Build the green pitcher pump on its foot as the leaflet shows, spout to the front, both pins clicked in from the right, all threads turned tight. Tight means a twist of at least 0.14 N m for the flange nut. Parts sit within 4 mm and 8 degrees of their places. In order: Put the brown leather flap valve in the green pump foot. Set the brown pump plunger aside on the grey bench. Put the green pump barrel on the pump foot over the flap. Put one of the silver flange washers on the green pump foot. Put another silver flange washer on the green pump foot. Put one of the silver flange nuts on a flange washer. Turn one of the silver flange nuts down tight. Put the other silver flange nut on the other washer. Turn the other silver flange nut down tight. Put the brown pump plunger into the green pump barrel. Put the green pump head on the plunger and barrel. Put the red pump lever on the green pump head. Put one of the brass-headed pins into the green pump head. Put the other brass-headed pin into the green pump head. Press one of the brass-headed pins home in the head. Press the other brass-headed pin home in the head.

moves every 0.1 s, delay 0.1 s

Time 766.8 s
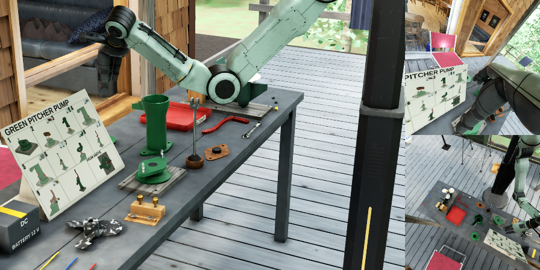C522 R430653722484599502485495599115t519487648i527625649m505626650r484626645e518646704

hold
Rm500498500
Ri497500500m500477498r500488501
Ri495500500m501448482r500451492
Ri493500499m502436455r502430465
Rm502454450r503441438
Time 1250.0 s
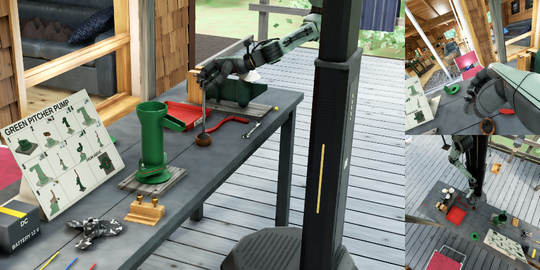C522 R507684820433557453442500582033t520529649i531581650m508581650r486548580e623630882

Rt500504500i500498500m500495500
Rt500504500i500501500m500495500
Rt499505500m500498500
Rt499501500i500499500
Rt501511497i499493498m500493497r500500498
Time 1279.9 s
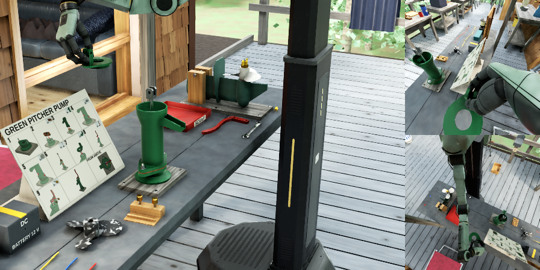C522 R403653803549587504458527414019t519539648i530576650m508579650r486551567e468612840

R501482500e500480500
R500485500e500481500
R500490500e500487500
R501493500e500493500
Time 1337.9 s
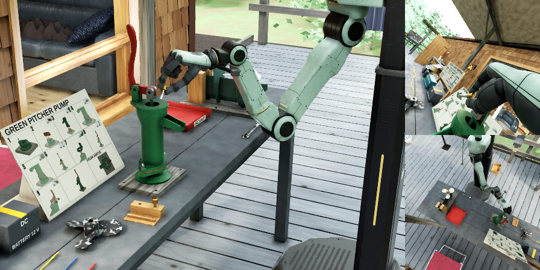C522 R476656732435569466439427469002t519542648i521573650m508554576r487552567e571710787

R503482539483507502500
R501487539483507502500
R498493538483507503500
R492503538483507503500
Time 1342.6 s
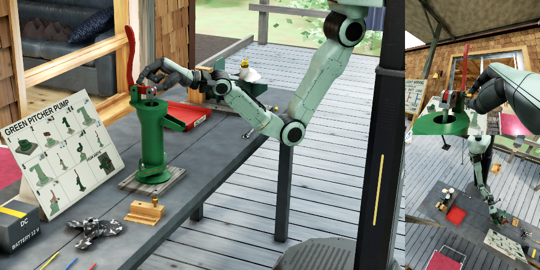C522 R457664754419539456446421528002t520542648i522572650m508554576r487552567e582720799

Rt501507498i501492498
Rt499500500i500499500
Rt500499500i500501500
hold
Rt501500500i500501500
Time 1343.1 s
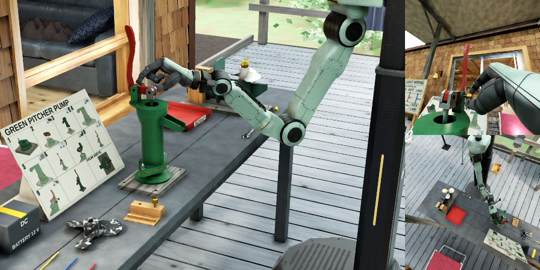C522 R457664753419539456446421528005t520540648i522574650m508554576r487552567e582720799

Rt501499500
Rt501497500i500503500
Rt500496500
Rm500500501r500499501
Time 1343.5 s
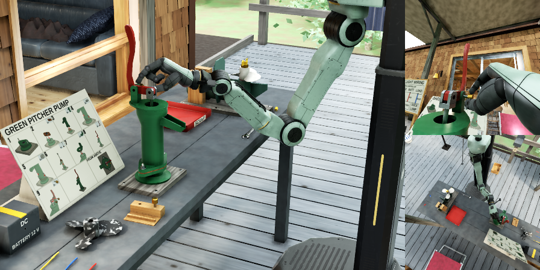C522 R457664753419539456446421528008t521538648i522576650m508554576r487552567e582720799

Rt499498500i499501500m500499507r500498506
Rt499498500
Rm500500507r500499506
Rm500501505r500499506
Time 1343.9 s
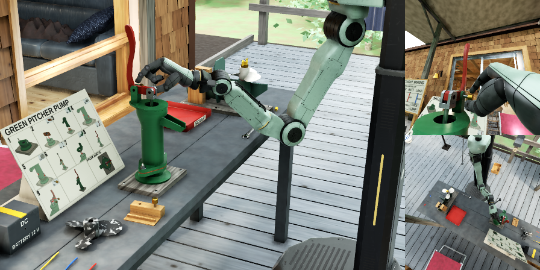C522 R457664753419539456446421528011t520535648i521578650m508553582r487550573e582720799

Rm499501504r500499506
Rr500499504
R503500507t500496500i499504500m500500502
R509500520t500495500i499505500m500500502
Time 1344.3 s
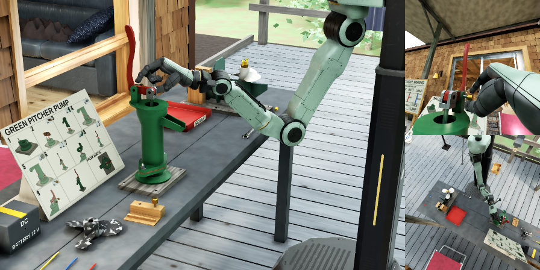C522 R457664754419539456446421528012t520534648i521578650m508554586r487549579e582720799

R514489521501500499500
R518469507503499499500m500499502
R521459490506498497500
R521460478509497495500
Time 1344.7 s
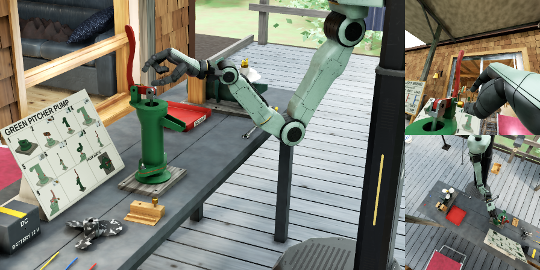C522 R464655759420542457445420525019t519530648i520582650m508553589r487548579e582721801

R518470472512496495500
R514484468515495494500
R511497465516494493500
R507509464516494493500
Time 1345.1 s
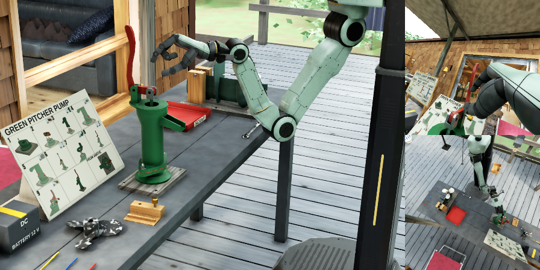C522 R472645746427556462437422506019t519529648i520583650m508553590r487548579e572713792

R504518464517494494500
R502524465517494494500
R501529466516494494500
R500533466516494495500
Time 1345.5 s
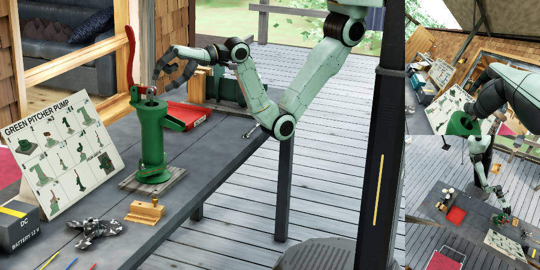C522 R474657729437573474431432477019t519529648i520583650m508553590r487548579e570707781

R500536465516494495500
R500538465517494495500
R500538465517494496500
R500538465516494496500
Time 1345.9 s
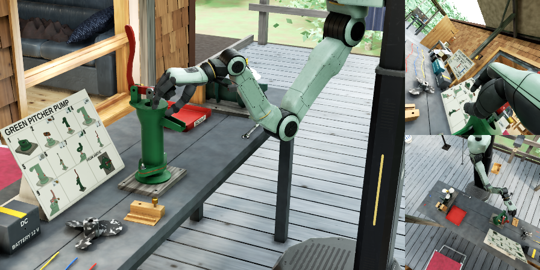C522 R474672716443581488429444457019t519529648i520583650m508553590r487548579e572706776

R500539466516494496500
R501539465517494497500
R502537465517494498500
R503536466517494498500
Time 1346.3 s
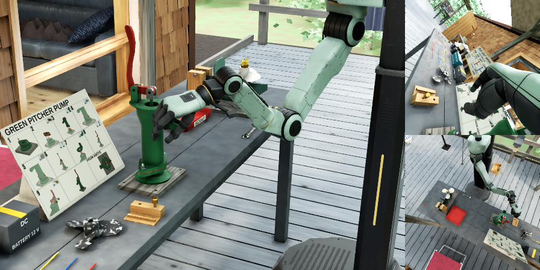C522 R475690701448585505431462438019t519529648i520583650m508553590r487548579e574702769

R504534466516494498500
R506533466516494498500
R507530467516494499500
R507527469516494499500
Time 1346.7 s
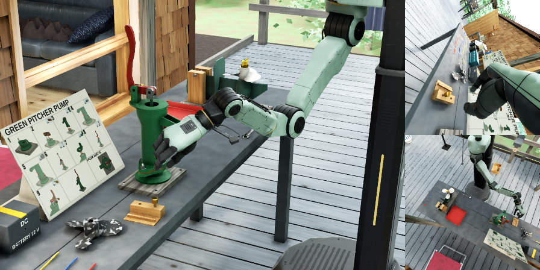C522 R477705687449583523437482425019t519529648i520583650m508553590r487548579e575696759

R506524475514494499500
R504521482511495500500
R499519492507497500500
R493516501
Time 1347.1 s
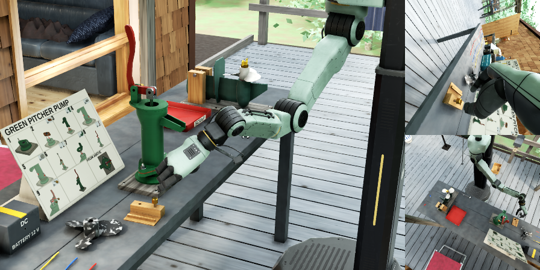C522 R479716677448577536443500418019t519529648i520583650m508553590r487548579e575687750

R492511505
R496505504
hold
hold
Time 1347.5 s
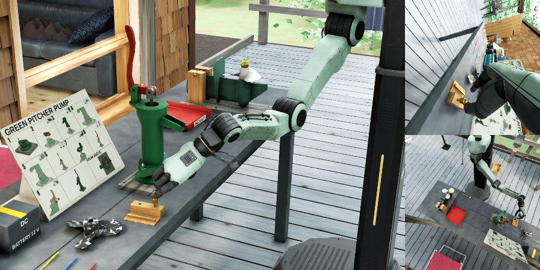C522 R477720679448577537443500418019t519529648i520583650m508553590r487548579e574687751

R500500500
hold
hold
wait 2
R495507504
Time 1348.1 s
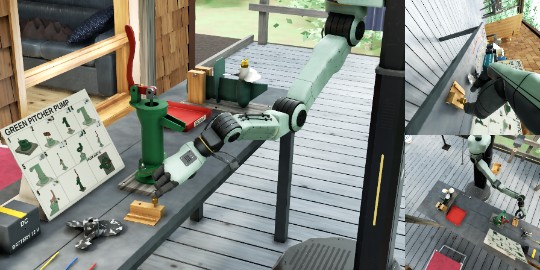C522 R477720678447577536443500418019t519529648i520583650m508553590r487548579e574687751

R489515507
R487517508500500501500
R489515508
R492512507
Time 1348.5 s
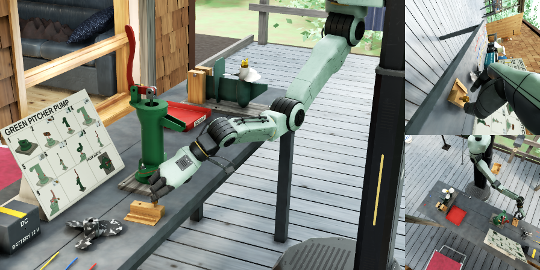C522 R473725681447577537443500418019t519529648i520583650m508553590r487548579e573687752

R495508504500500500500
R497504502
R499501501
hold
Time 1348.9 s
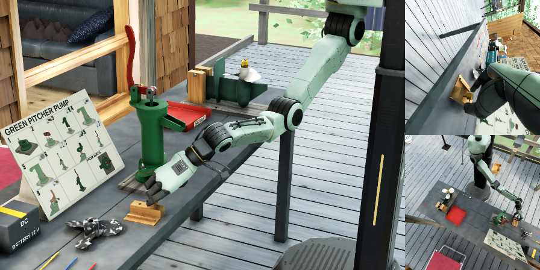C522 R470729683447576537443500418019t519529648i520583650m508553590r487548579e571687753

hold
Rt500503500i500496500
Rt500505500i500495500
Ri500494500
Rt500504500i501494500
